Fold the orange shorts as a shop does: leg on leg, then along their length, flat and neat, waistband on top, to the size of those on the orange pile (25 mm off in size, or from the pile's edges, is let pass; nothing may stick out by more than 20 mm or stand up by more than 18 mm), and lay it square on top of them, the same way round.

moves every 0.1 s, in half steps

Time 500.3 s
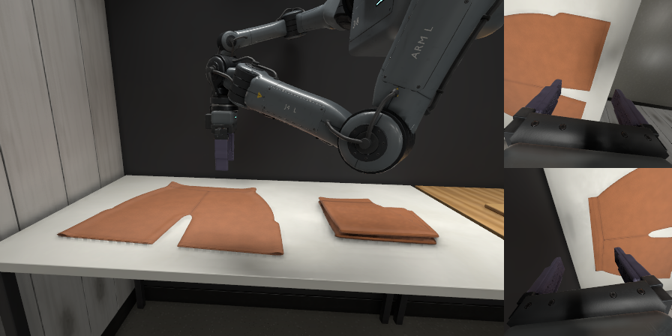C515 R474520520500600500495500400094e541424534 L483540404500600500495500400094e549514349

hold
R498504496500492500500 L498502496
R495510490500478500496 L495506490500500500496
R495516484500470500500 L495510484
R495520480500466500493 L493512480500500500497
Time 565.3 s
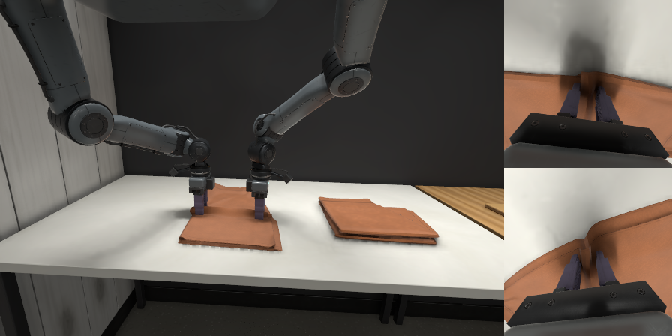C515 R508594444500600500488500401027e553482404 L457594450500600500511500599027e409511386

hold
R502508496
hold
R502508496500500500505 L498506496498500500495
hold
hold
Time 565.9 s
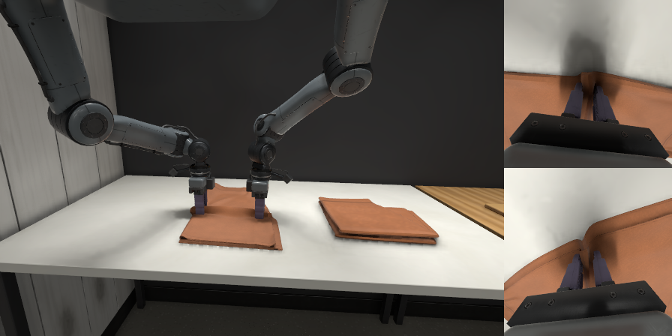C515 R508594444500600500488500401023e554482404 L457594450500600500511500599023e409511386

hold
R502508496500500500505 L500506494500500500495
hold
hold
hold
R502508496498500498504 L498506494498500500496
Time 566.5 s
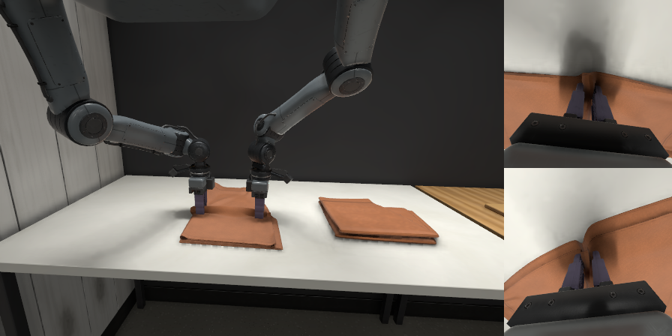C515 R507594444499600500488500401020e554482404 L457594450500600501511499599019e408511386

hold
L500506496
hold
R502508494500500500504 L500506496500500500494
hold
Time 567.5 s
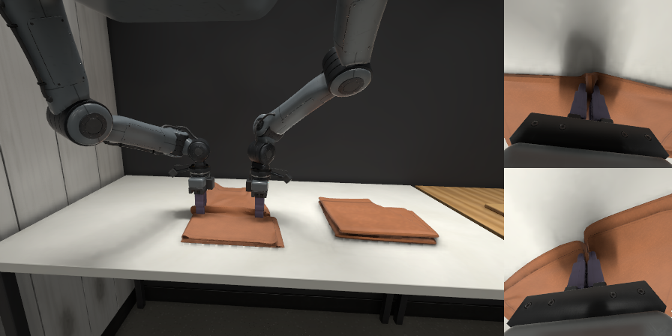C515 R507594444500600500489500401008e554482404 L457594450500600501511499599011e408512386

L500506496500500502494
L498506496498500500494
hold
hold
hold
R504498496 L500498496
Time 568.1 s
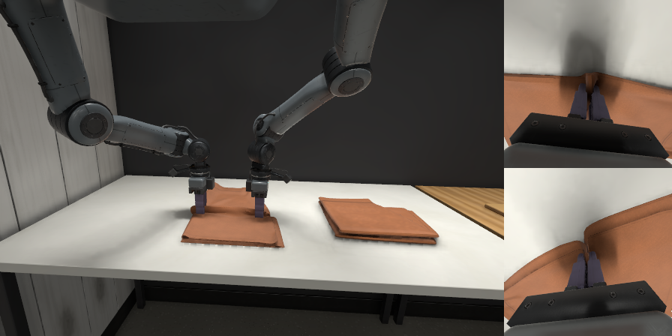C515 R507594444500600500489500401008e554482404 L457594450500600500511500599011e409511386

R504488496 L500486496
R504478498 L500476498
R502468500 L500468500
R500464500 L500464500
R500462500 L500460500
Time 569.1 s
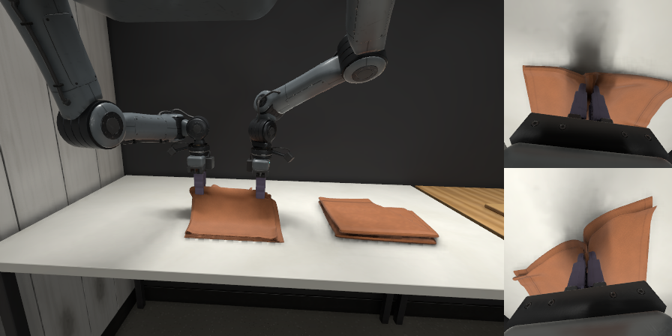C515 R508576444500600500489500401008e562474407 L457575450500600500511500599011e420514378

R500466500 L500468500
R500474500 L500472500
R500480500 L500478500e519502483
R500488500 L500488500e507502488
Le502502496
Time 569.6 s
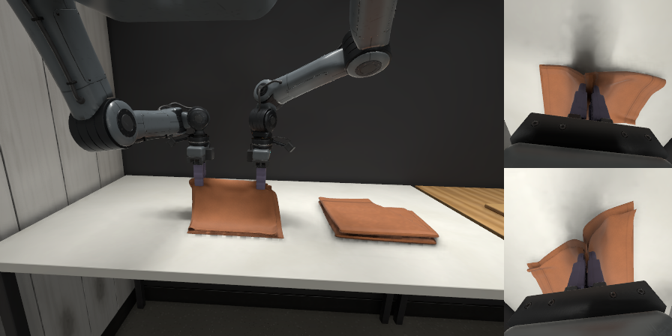C515 R508569444500600500489500401008e564471407 L457569449500600499511500599011e427514375

hold
hold
L500500500
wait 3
Le492504492
hold
Le485508483
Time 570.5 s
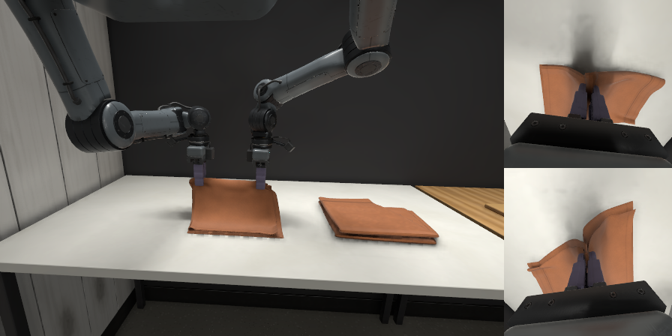C515 R508569444500600500489500401008e564471407 L457569449500600500511500599011e426514373

Le481510479
hold
Le483504487
hold
Le483504489
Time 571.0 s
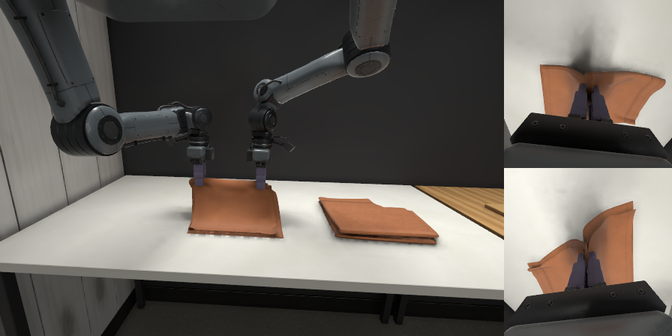C515 R508569444500600500489500401008e564471407 L457569449500600499511501599011e423515369

hold
Le486504493
hold
hold
R502488504 L500488504502500500500e490500503
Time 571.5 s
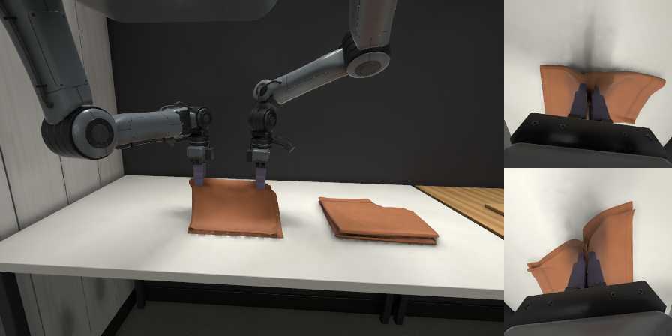C515 R508569444500600500489500401008e564471407 L457569449500600500511500599011e420516368

R503476510 L501476510
R503464516502502500500 L503464514502500500500
R503458518 L503458520502500500500
R503452522502500498500e503460518 L503454522502500500500
R503450526e497442526 L503448526502500500500
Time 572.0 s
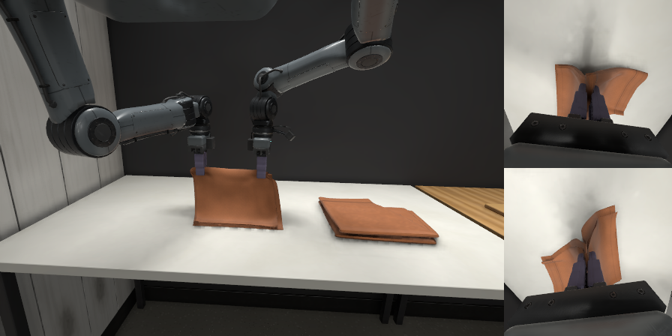C515 R508559448500600502488502401008e566465410 L458559453500600502511498599011e420516371

R504446532502500500500e499436524 L504444530504500500500
R504442534504500500500e499440520 L504444534
R506442534e497442518 L504444534502500500500
R506442538502500500500e495452514 L504440538504500500500
R506442542504500500500e497456510 L504440542
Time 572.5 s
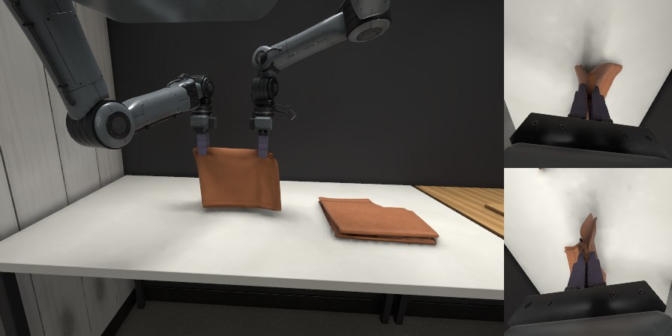C515 R509544457500600504489504401008e565449415 L459543463501600505511495599010e424513380

R504444542e493448510 L506444542502500500500
R506446542502500498500e485450513 L506448542502500500500
R506448542502500498500e486462509 L506450542504500500500
R504454542504500500500e485460511 L504452542
R504456544e481448511 L504456542
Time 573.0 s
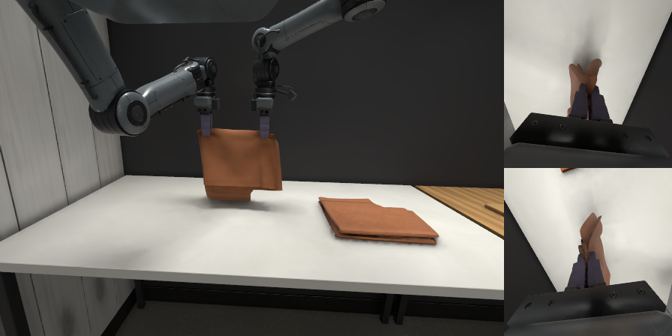C515 R511529468501600507489507401008e562437418 L460529474501600507511493599010e428507392

R506460544e476446509 L506460544502500500500
R506466542e474464507 L506464542
R506470538502502500500e480480505 L504470538502500500500
R504476536e480486505 L504476536
R504480534502500498500e480488505 L504480532
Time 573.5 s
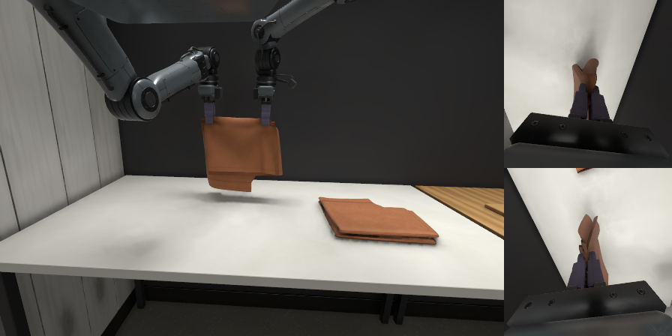C515 R512520480500600508488508401008e555428420 L461520485501600508511492599010e431500403

R504484530 L504484530
R503490524 L503490526
R503494522 L503492522
R503496514 L501496514
hold
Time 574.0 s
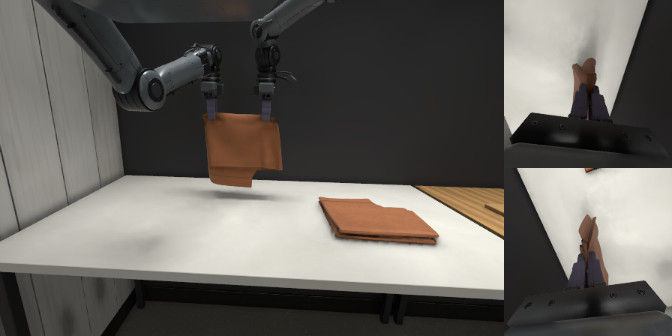C515 R513518486501600508488509401008e550427421 L462518492501600508511492599010e432495408

hold
R502500500
L500498500
hold
hold
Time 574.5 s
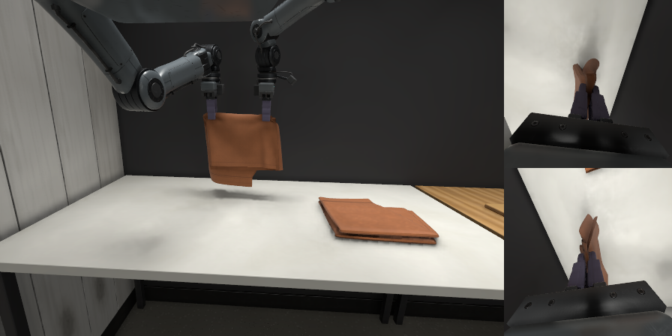C515 R513518486501600509488509401008e550427421 L462518492501600508511491599010e432495408

hold
hold
hold
hold
hold
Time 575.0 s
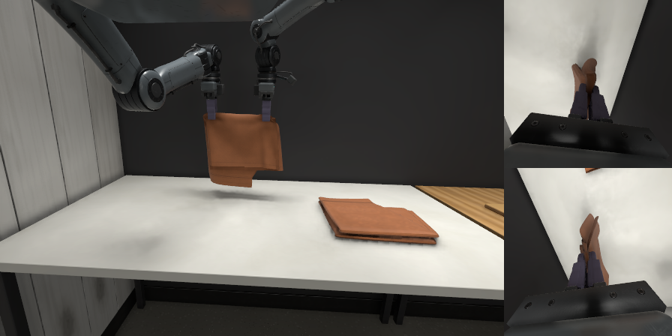C515 R513518486501600509488509401008e550427421 L462518492501600508511492599010e432495408

hold
hold
hold
hold
hold
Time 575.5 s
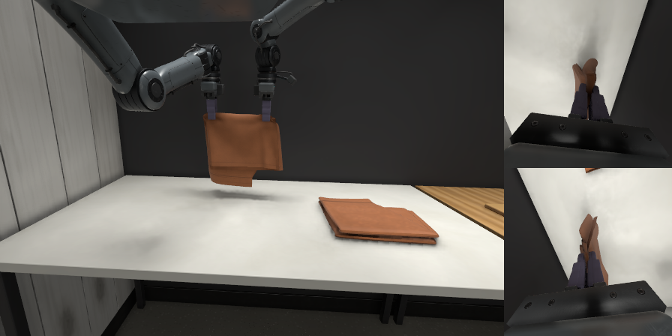C515 R513518486501600509488509401008e550427421 L462518492501600508511492599010e432495408

hold
hold
hold
hold
hold
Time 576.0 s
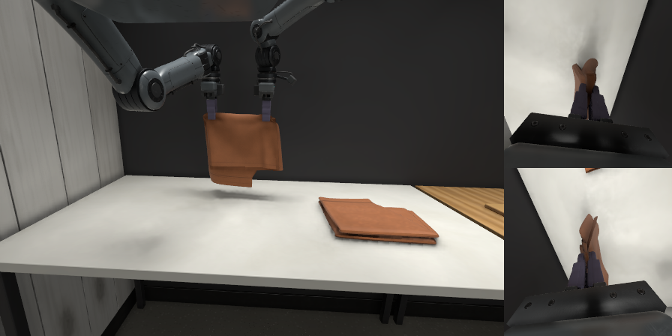C515 R513518486501600509488509401008e550427421 L462518492501600508511492599010e432495408

hold
hold
hold
hold
hold
hold
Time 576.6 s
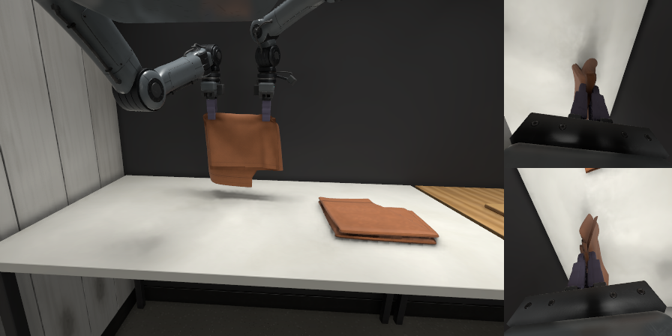C515 R513518486501600509488509401008e550427421 L462518492501600508511492599010e432495408

B501496500
B502489501
B504480502
B505472502
B507464502
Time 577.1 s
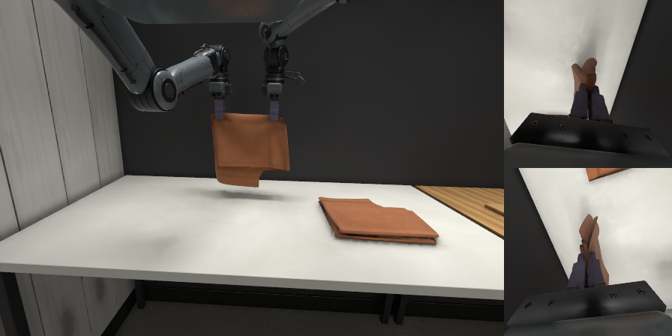C515 R522518487501600509489509401008e558427422 L471518492501600508510492599010e440495408

B508457503
B510451503
B511446504
B511441504
B512437504
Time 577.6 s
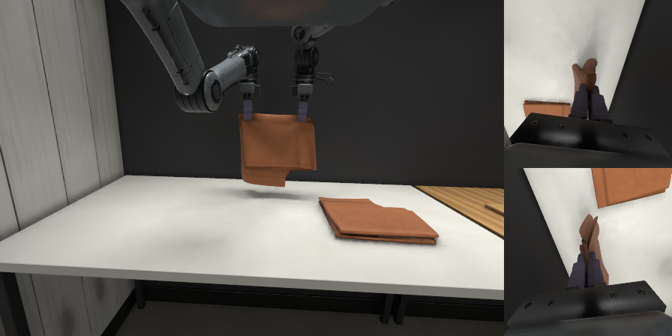C515 R550518489501600509490509401008e585427425 L499518494501600508509492599010e467495410

B513434505
B513433505
B513433505
B513433505
B513434505
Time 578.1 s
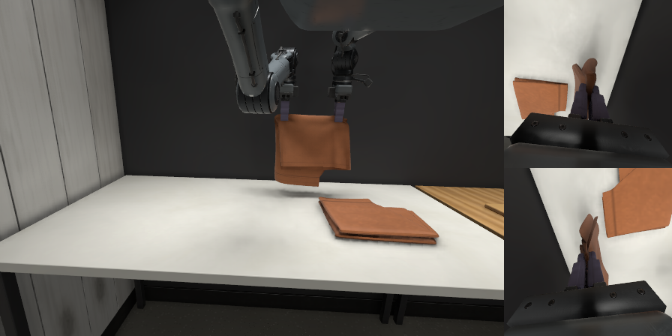C515 R585518493501600509492509401008e621427430 L534518497501600508507492599010e503495412

B512437504
B511441504
B511445504
B510450504
B508457503
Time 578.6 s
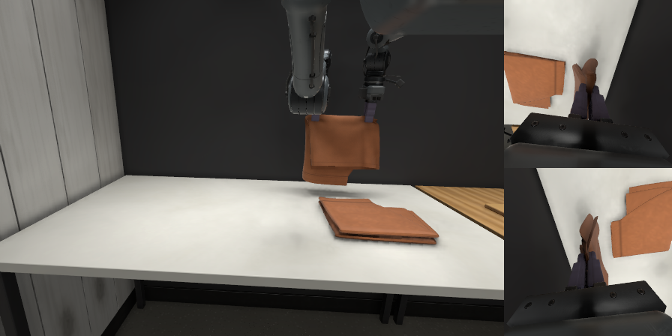C515 R614517497501600509494509401008e652427434 L563517500501600509506491599010e535495415

B507464502
B506471502
B504479502
B502488501
B501496500
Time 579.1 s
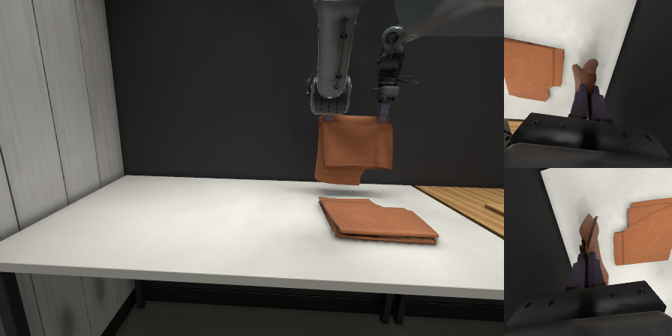C515 R625518499501600509494509401008e666427436 L575518501501600508505492600010e549495416

hold
hold
hold
hold
hold
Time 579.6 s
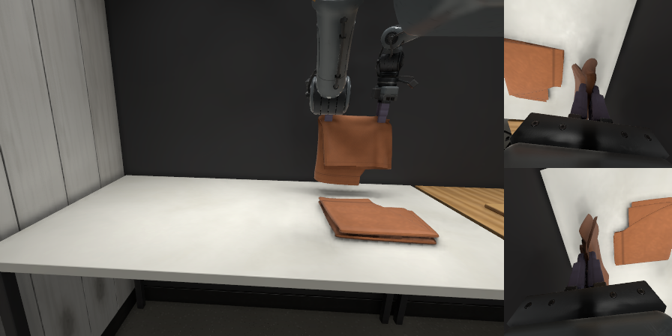C515 R625518499501600509494509401008e666427436 L574518502501600508505492600010e549495416

hold
hold
hold
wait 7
R500506504504500500500 L500506506504500500500
R503514510510498499500 L503514510510500499500
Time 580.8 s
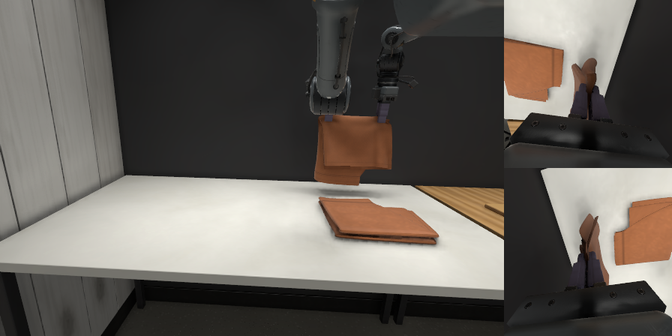C515 R625518499501600510494510401008e666427436 L574518502501600510505490599010e549496416

R503520512514498499500 L503522512514500499500
R503524512516500499500 L503524512516500499500
R503526512518500499500 L503526512518500499500
R503530510520500499500 L502530508518500499500
R502534504520500499500 L502534502520500499500
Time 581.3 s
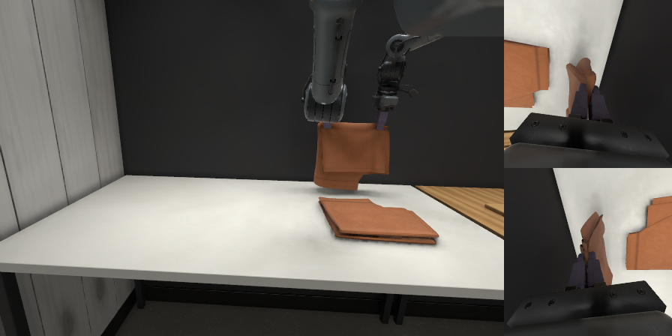C515 R626525502501597525495525403008e672431436 L575525505501597524505476597010e545501411

R502538496520500499500 L502536496520500499500
R499538488520500499500 L499538488520502499500
R499538480520500499500 L499538480518502499500
R498534472516500499500 L496534472516500499500
R498528466512500499500 L498528468512500499500
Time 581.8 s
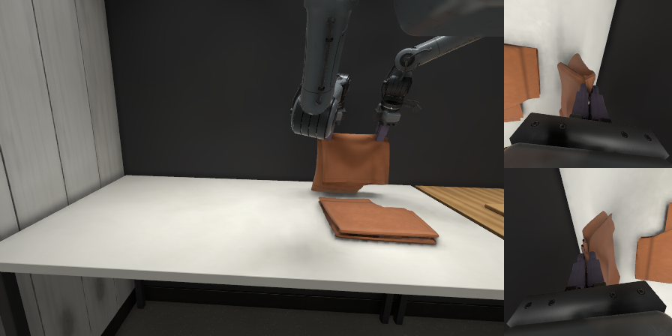C515 R626536498502591541495541409008e679437434 L575536501502591541505459591008e535509400

R498522462510500499500e518504495 L498524462510500499500
R498520458508500500500 L498520458508500498500
R498516458508500500500 L496518456508500498500
R498514458508500498500 L496514458508500500500
R496514458508500498500 L498514458508500500500
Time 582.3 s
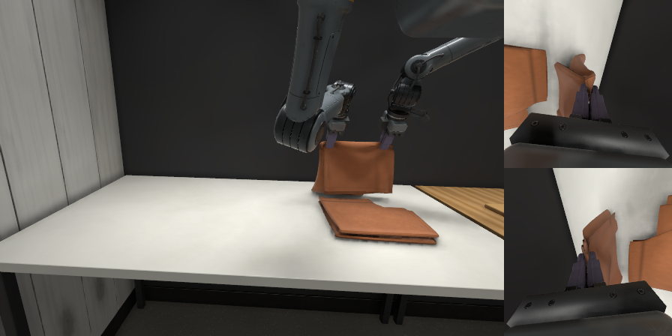C515 R625541487502588548495548413007e683439432 L574541489503587548505452587008e525514389

R498512458508500500500 L498512460508500500500
R498510460508500500500 L496510460506500500500
R498510464506500500500 L498510462506500500500
R498510464506500500500 L496510464
R498508466e502502500 L496508468504500500500
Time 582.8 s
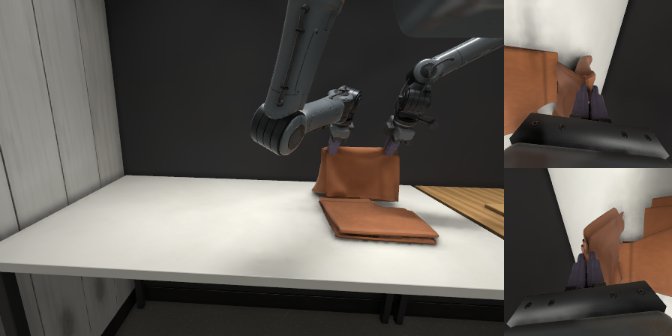C515 R624544476502584554495554416007e686443431 L574544478503585553505447584008e513514383

R498506470504500498500 L498506470504500500500
R497504476 L497506474
R499506478502500500500 L499506478502500500500
R501504482 L499504480
R499502490
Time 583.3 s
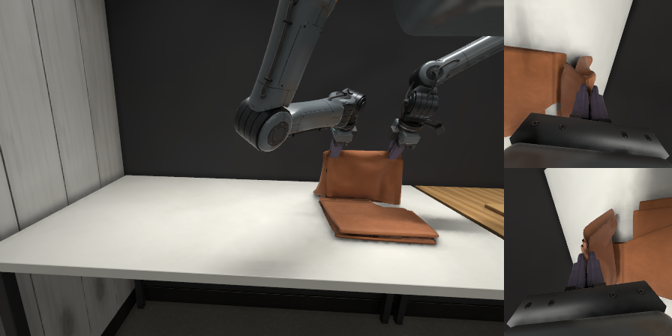C515 R624546469503583555495556417007e686444431 L573546471503583556504444583008e505511381

hold
L500500500
hold
L500500500
R500500500
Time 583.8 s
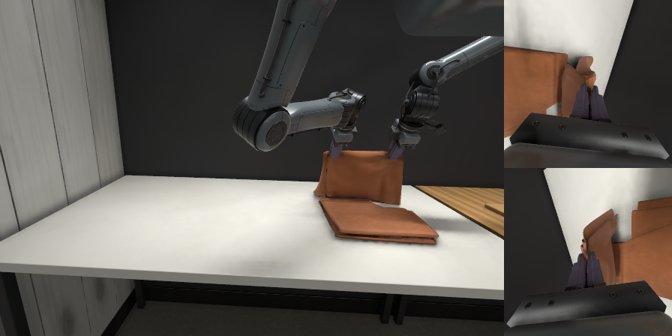C515 R624546468503583555496555417007e685444431 L573546471503583555504445583008e504511381

hold
hold
hold
hold
hold
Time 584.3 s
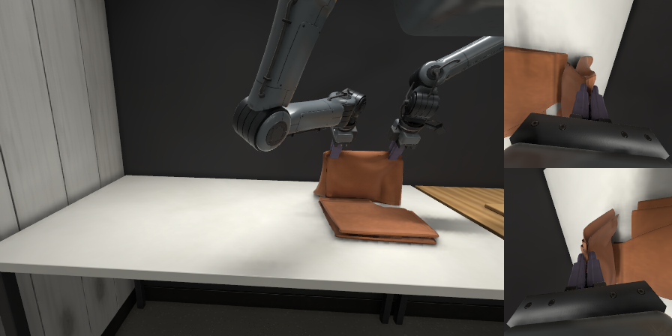C515 R624546468503583555496555417007e685444431 L573546471503583555504445583008e505511381

hold
hold
hold
R499502490504500500500 L500502492504500500500
R499506480 L499506482
R499512474506500500500 L497510474504500500500
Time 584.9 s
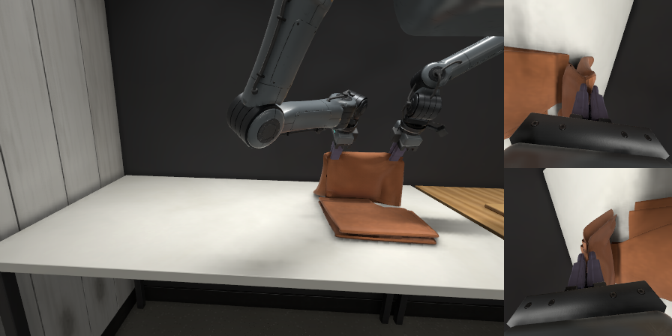C515 R624547466503582557496557418007e686445431 L573547468503582557504443582008e501510382

R498512472506500500500 L498510470506500500500
R496512466506500500500e488514501 L498514466508500500500
R498516462508500498500 L496516462508500500500e460468530
R498520460508500498500 L498518460506500500500e468466538
R500522458508500500500 L500522456506500500500e473462552
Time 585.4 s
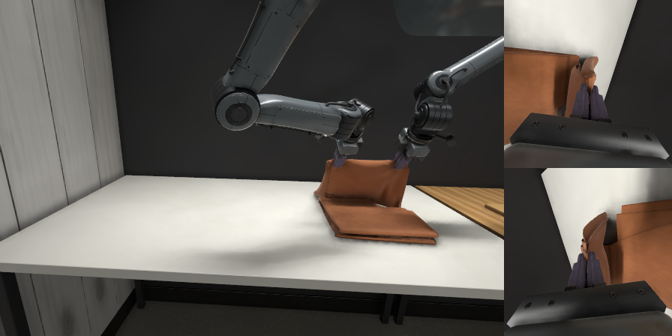C515 R624552455503578562496562422007e683450430 L573552458503578562504438578008e490501390

R498524456508500500500 L496524458508500500500
R496526456508500500500 L495528454508500500500
R495530454510500499500 L495532452508500500500
R497532454510500499500 L495534452506500500500
R498534456508500500500 L495536454506500502500
